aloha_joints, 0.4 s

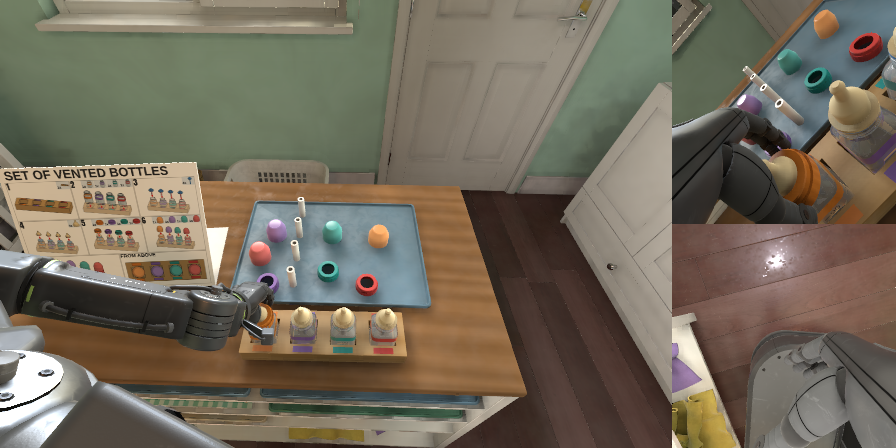R joints 1 26 -72 35 -26 11 -129, 181 -242 505, 47 68 -56, -40 -40 -83, 81, tips 13 -10 103, 18 89 104, 3 90 105, -11 90 102, -24 88 86. L joints 41 77 -92 134 4 -64 98, 346 278 867, -1 -1 -100, -98 -21 1, 56, tips 13 -5 104, 20 -73 106, 5 -74 105, -8 -33 56, -18 -32 50. Torso joints 801. Base. Head 22 48. Camera 124 30 1469, 62 25 -74, 38 -93 0
[0.720, 1.336, -1.600, 2.343, 0.072, -1.124, 1.715, 0.69, 0.013, -0.005, 0.104, 0.020, -0.073, 0.106, 0.005, -0.074, 0.105, -0.008, -0.033, 0.056, -0.018, -0.032, 0.050, 0.009, 0.462, -1.265, 0.603, -0.462, 0.200, -2.249, 1.00, 0.013, -0.010, 0.103, 0.018, 0.089, 0.104, 0.003, 0.090, 0.105, -0.011, 0.090, 0.102, -0.024, 0.088, 0.086, 0.801, 0.000, 0.000, 0.000, 0.386, 0.838]

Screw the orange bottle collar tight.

[0.698, 1.281, -1.574, 2.353, 0.085, -1.290, 1.829, 0.69, 0.014, -0.005, 0.104, 0.020, -0.073, 0.106, 0.005, -0.074, 0.105, -0.008, -0.033, 0.056, -0.018, -0.032, 0.050, 0.009, 0.462, -1.264, 0.602, -0.462, 0.201, -2.250, 1.00, 0.013, -0.010, 0.103, 0.018, 0.089, 0.104, 0.003, 0.090, 0.105, -0.011, 0.090, 0.102, -0.024, 0.088, 0.086, 0.801, 0.000, 0.000, 0.000, 0.388, 0.838]
